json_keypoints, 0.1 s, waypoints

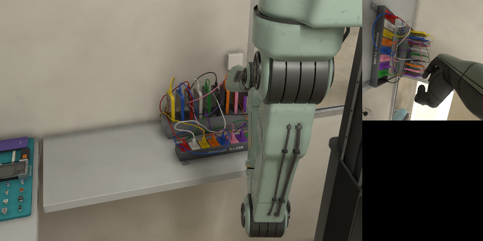R 36 -519 1073, -56 -62 -54, 75 -67 -1, 12, tips 22 33 128, 23 77 130, 8 53 89, -14 49 79. Camera 285 672 1612, -2 -88 -47, -100 2 -1
{"arm": {"points": [103.7, -444.2, 1138.1, 24.2, -508.2, 1072.9, 48.3, -529.6, 1072.6], "thumb": [22.2, 33.4, 128.5], "index": [23.4, 76.8, 130.4], "middle": [8.2, 52.7, 89.2], "ring": [-13.6, 48.6, 79.5]}}

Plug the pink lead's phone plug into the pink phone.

{"arm": {"points": [83.0, -427.9, 1102.1, 26.9, -514.8, 1039.8, 50.4, -526.2, 1040.0], "thumb": [22.2, 37.0, 128.5], "index": [24.2, 70.4, 130.4], "middle": [8.2, 52.7, 89.3], "ring": [-13.6, 48.2, 79.2]}}
